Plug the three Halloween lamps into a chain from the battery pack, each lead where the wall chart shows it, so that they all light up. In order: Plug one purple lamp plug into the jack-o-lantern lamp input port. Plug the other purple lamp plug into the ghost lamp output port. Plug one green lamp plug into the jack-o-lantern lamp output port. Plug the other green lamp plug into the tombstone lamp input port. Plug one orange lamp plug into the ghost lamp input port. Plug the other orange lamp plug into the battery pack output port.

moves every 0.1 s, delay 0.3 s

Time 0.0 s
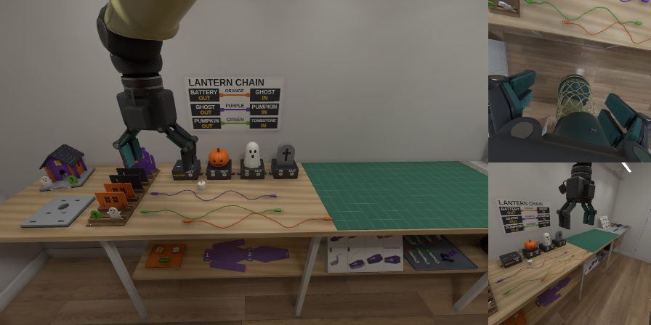C529 R456549343500600500599500487112e537455263

hold
B501500505
B504500517
B507500533
R498501501 B510500547
B513501558
B514501566
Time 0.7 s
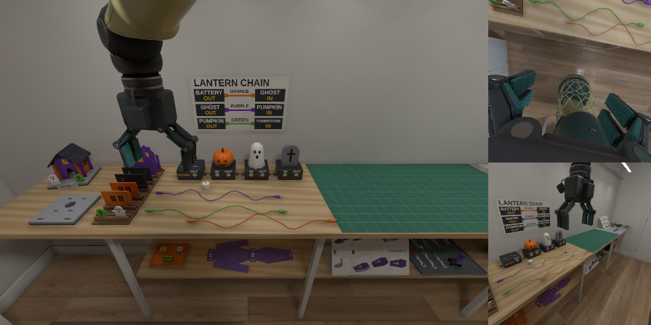C529 R456549343500600500599500487112e537455263

R499500500 B515501567
B515501565
B513501559
B511501548
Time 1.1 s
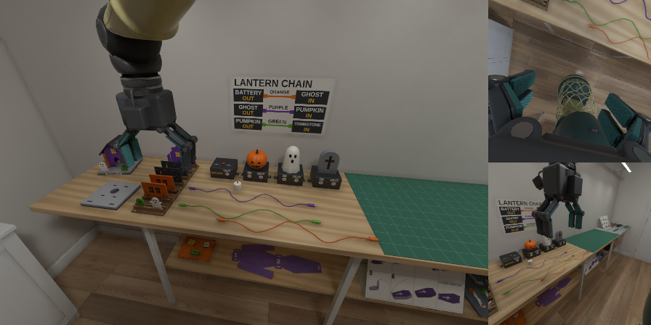C529 R456549343500600500599500487112e537455263

B508500534
B504500518
R502499499
R502499499
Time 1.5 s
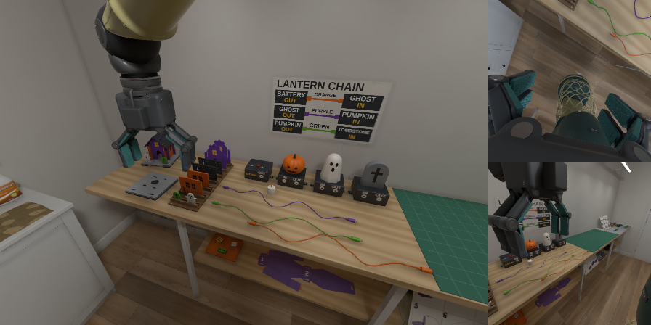C529 R456549343500600500599500487112e537455263

hold
hold
hold
hold
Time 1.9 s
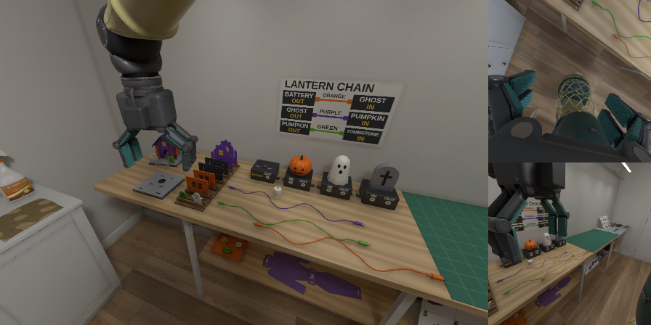C529 R456549343500600500599500487112e537455263

R501502502500500500460
R505511515500497500460e517508529
R509521529500494500460e531517555
R514531543500491500460e525521558
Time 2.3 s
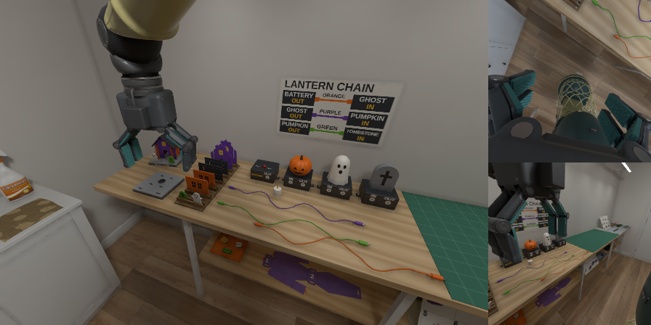C529 R456550343500600500599500487110e537455264

R516535548500488500462
R514534546500486500500
R514534546501485500500
R516536549501484501500e511528544
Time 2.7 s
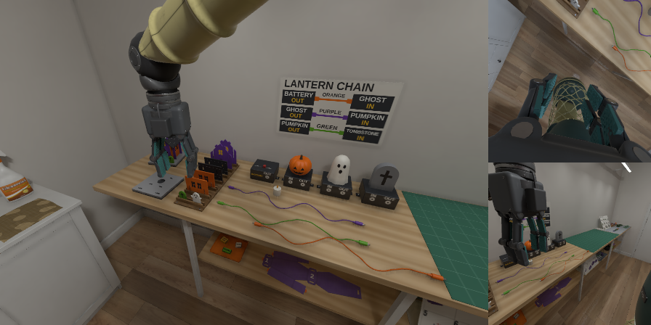C529 R461560357500600500600500498046e545461281

R517536549501482501500e510530543
R516535549501481500500e504529537
R515535547501481500500
R515535547501481500500
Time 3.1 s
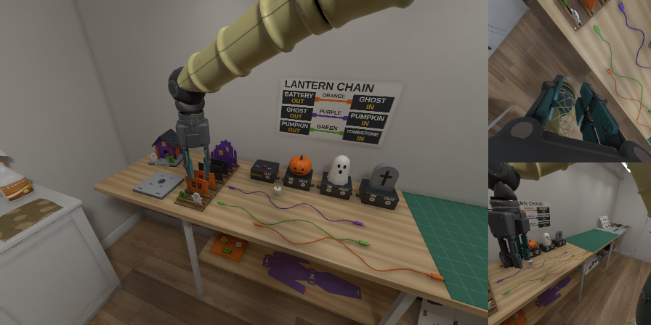C529 R469577380500600499597501525033e551476306

R517536549501481500500
R516536549501480500500
R515535548501480500500e507542535
R515534548501481500500e507543532
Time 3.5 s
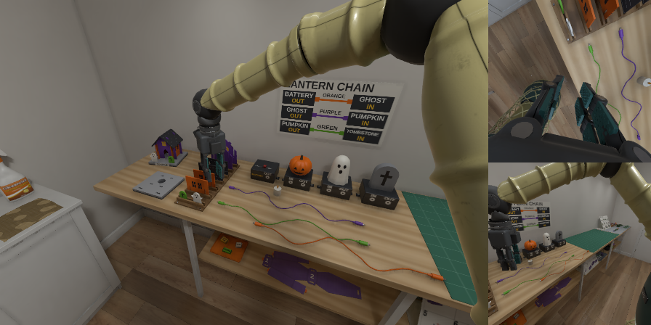C529 R476592401500600499586501551033e554491322

R516535548501482500500e503544530
R515536548502483500500e500545527
R514536547502484500500e497546525
R514536545501486500500e494547523
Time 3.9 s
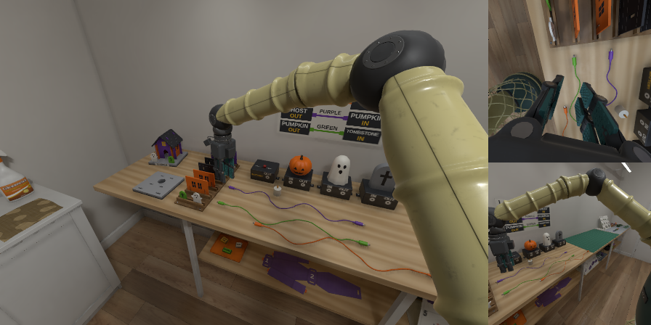C529 R482606420500600499570501571033e556505334

R514536543501487500500e492547521
R512534537502490500500e491542517
R509530530502493500500e491536512
R506522522501496500500
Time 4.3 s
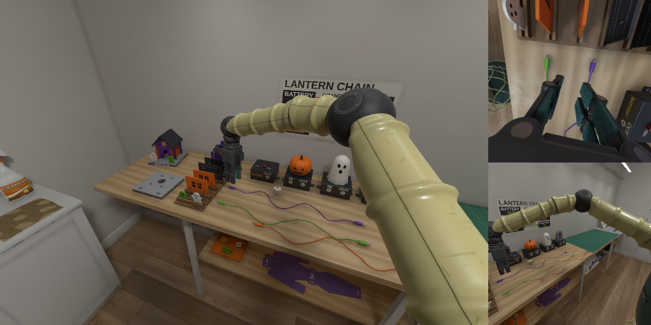C529 R489622440500600499552501585033e555527346

R504516515501498500500
R502508508
hold
hold
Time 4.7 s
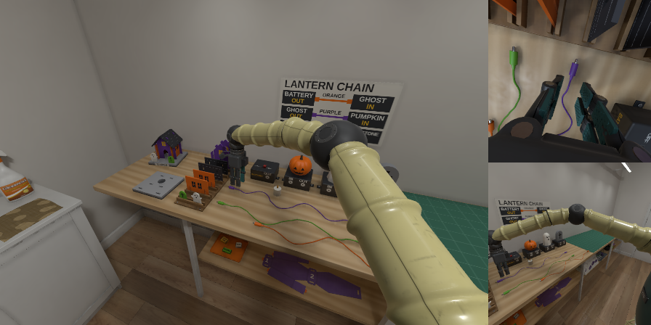C529 R493634452500600499544501590033e551544352

hold
hold
hold
R499499500
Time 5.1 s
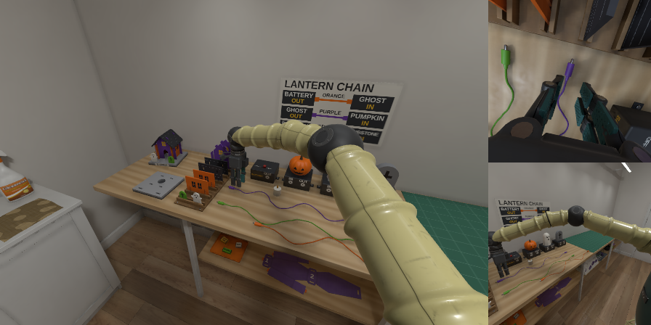C529 R494635453500600500543500590033e550547353

hold
R499499500
hold
hold
hold
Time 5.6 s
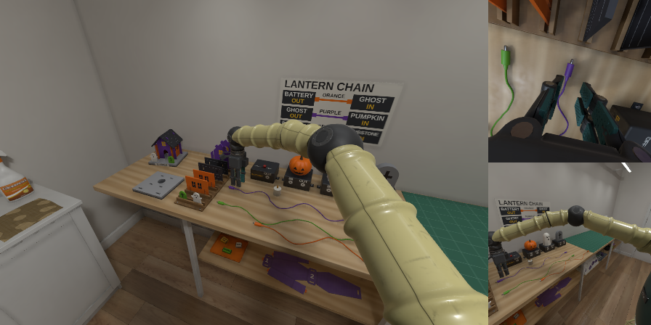C529 R493635453500600500543500590033e550546352

R495509497500499500493
R490517495
R490519495
R495516497
R499512498
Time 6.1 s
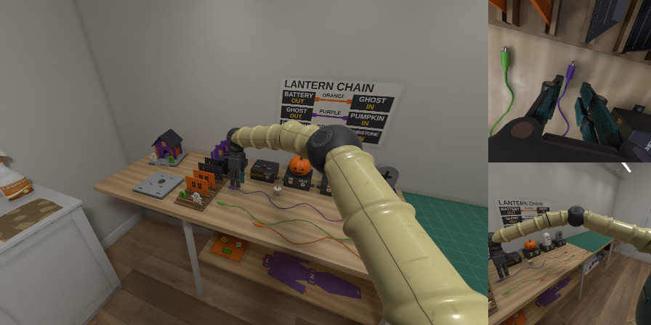C529 R491639452500600500543500590026e549548353

R500508500500499500500
R499504500
hold
R499501500500500500474
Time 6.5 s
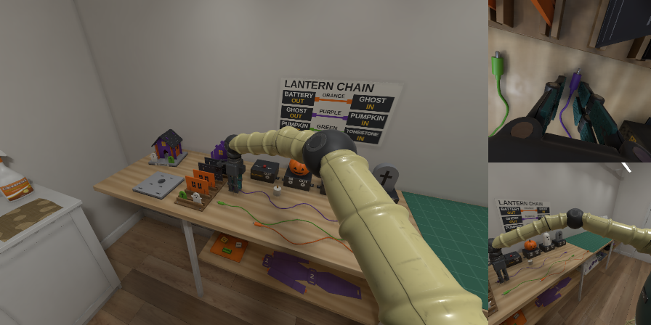C529 R490644451500600500543500591026e548550353

hold
hold
hold
hold
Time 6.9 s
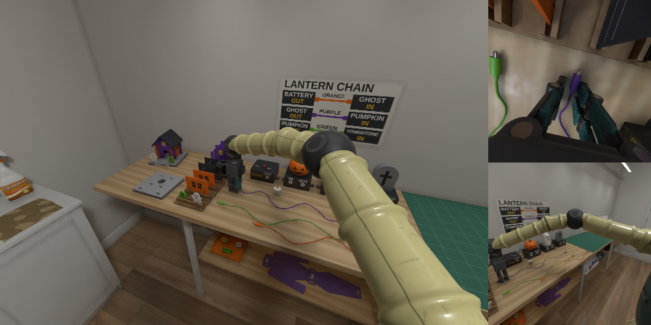C529 R490645452500600500542500591013e548551353

hold
R503481499500502500500
R509463497500505500500e513475494
R524455492500515500500e525465491
R539463488500526500500
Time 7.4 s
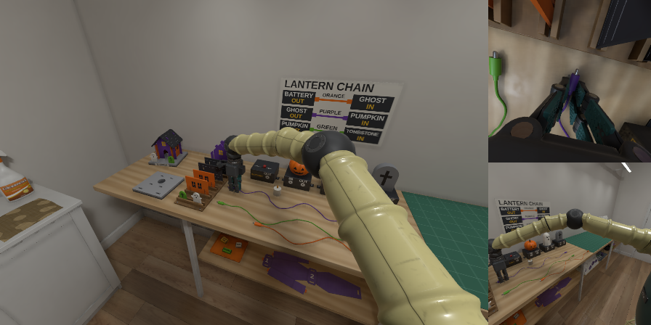C529 R490642451500600500543500590013e548548352

R548478486499533500500
R551491484499536500500
R550498484499537500500
R548499485500537500500e529476486
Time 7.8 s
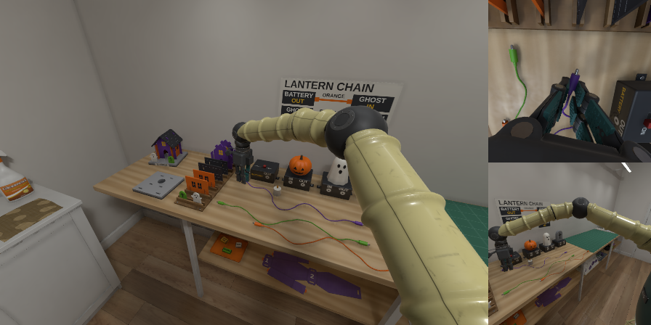C529 R502627448500600501566499575013e557536349

R548500485500537500500
R549500485499536500500
R551502487499535500500
R551506490499534500500
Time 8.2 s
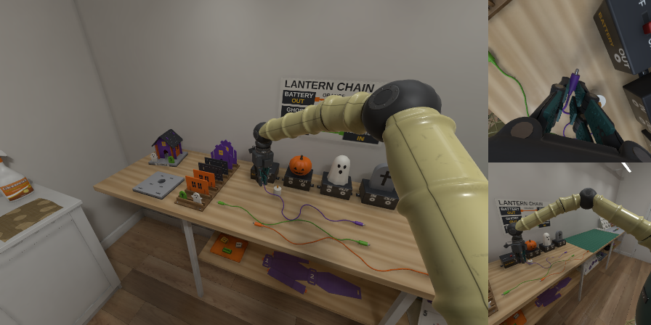C529 R523627440500600501596500528013e571523343

R543514500500528500500e514501498
R532522509500520499500e507513506
R519522513500512499500
R508516511500505499500
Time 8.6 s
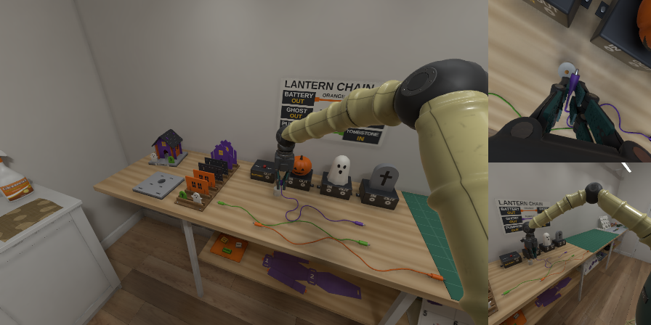C529 R545629435499600500597501476013e580515337

R503508507
R501504503
hold
hold
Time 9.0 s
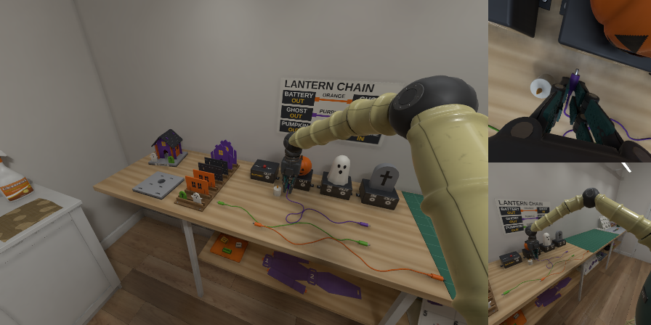C529 R553637440500600499592500462013e582521339

hold
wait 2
R502499506
R504499512
R503500511
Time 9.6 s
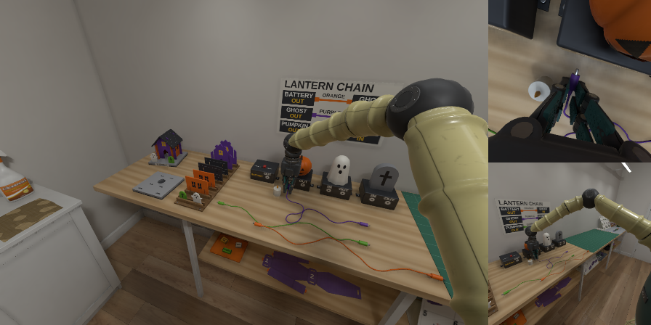C529 R553638440500600500592500462013e581522340

R502501508
R502499506
R503499506
R503500509
